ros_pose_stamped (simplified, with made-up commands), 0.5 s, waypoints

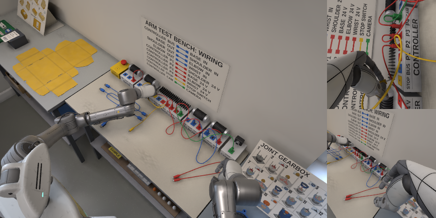R 564 -330 1123, -12 32 -94, 93 37 0, 12, tips 15 31 134, 17 71 135, 7 47 80, -11 43 71. L 829 293 906, 61 44 -66, -72 66 -22, 0, tips 18 -40 123, 19 -61 124, 7 -49 67, -11 -47 60. Base. Camera 132 -455 2058, 44 42 -79, 69 -73 0
right_pose: {position: {x: 0.5635, y: -0.3302, z: 1.1229}, orientation: {x: -0.554, y: -0.814, z: -0.099, w: 0.144}}
right_gripper: {position: 0.0120}
right_thumb: {thumb_x: 0.0153, thumb_y: 0.0306, thumb_z: 0.1340}
right_index: {index_x: 0.0167, index_y: 0.0705, index_z: 0.1350}
right_middle: {middle_x: 0.0068, middle_y: 0.0470, middle_z: 0.0803}
right_ring: {ring_x: -0.0107, ring_y: 0.0435, ring_z: 0.0713}
left_pose: {position: {x: 0.8293, y: 0.2930, z: 0.9059}, orientation: {x: -0.405, y: 0.815, z: 0.068, w: 0.408}}
left_gripper: {position: 0.0000}
left_thumb: {thumb_x: 0.0179, thumb_y: -0.0400, thumb_z: 0.1230}
left_index: {index_x: 0.0191, index_y: -0.0610, index_z: 0.1242}
left_middle: {middle_x: 0.0072, middle_y: -0.0491, middle_z: 0.0674}
left_ring: {ring_x: -0.0112, ring_y: -0.0471, ring_z: 0.0597}
base: {forward: 0.0000, left: 0.0000, turn_left: 0.000}

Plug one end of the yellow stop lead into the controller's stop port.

right_pose: {position: {x: 0.5634, y: -0.3305, z: 1.1228}, orientation: {x: -0.554, y: -0.814, z: -0.098, w: 0.143}}
right_gripper: {position: 0.0125}
right_thumb: {thumb_x: 0.0150, thumb_y: 0.0294, thumb_z: 0.1342}
right_index: {index_x: 0.0161, index_y: 0.0719, index_z: 0.1351}
right_middle: {middle_x: 0.0067, middle_y: 0.0468, middle_z: 0.0802}
right_ring: {ring_x: -0.0107, ring_y: 0.0428, ring_z: 0.0709}
left_pose: {position: {x: 0.7959, y: 0.2935, z: 0.9123}, orientation: {x: -0.404, y: 0.816, z: 0.072, w: 0.407}}
left_gripper: {position: 0.0005}
left_thumb: {thumb_x: 0.0214, thumb_y: -0.0676, thumb_z: 0.1085}
left_index: {index_x: 0.0249, index_y: -0.0345, index_z: 0.1067}
left_middle: {middle_x: 0.0072, middle_y: -0.0491, middle_z: 0.0675}
left_ring: {ring_x: -0.0116, ring_y: -0.0475, ring_z: 0.0584}
base: {forward: -0.0002, left: -0.0002, turn_left: 0.000}
